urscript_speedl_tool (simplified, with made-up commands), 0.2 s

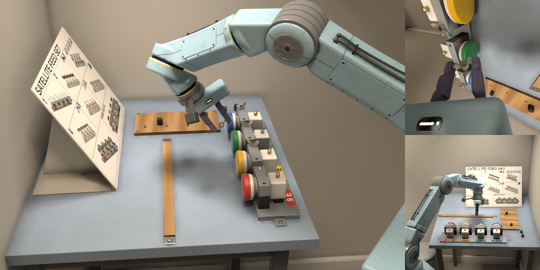R 26 581 1066, 55 84 -1, -83 54 -16, 30. Base. Camera 692, 0 49 87, 100 1 0

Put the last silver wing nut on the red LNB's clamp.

speedl(in_tool([0.212, -0.060, 0.070, 0.48, 0.80, -1.58]), a=5)
rq_move(184)
set_base([0.000, 0.000, 0.00])
